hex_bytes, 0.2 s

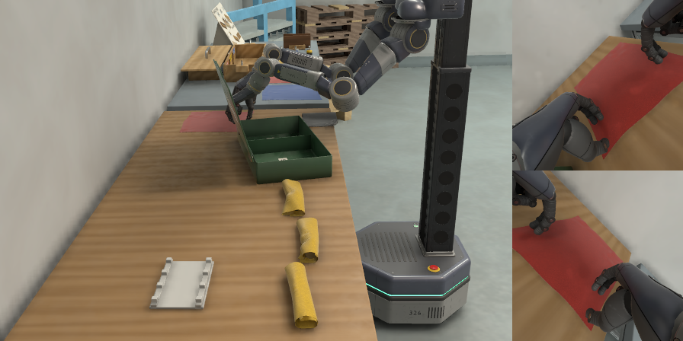R -68 664 2296, -3 100 0, -99 -3 -13, 32, tips 15 23 124, 24 70 125, 6 70 125, -10 40 66, -22 39 59. L -81 665 2106, -2 100 1, 97 2 -25, 32, tips 15 -23 124, 23 -70 125, 7 -70 125, -10 -40 66, -22 -39 59. Base. Camera 1542, -1 38 92, 100 4 0

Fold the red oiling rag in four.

7FB81088F8197F5800AA28008008008008008008008008008008008008008008008027F2884800800800AA6800800800800800800800800800800800800800800800800800800
